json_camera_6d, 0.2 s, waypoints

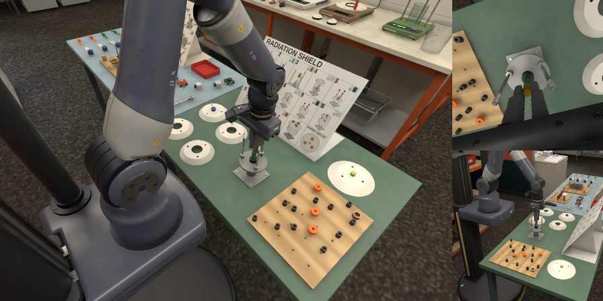R 86 -13 724, -2 69 72, -64 -56 52, 13. Base. Camera 644, 2 -69 -72
{"arm": {"position": [0.086, -0.013, 0.724], "rotation": [-0.770, 0.447, -0.456, -0.638, -0.564, 0.524], "gripper": 0.013}, "base": [0.000, 0.000, 0.000]}

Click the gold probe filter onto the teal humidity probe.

{"arm": {"position": [0.086, -0.007, 0.730], "rotation": [-0.768, 0.454, -0.451, -0.640, -0.562, 0.524], "gripper": 0.000}, "base": [0.000, 0.000, 0.000]}
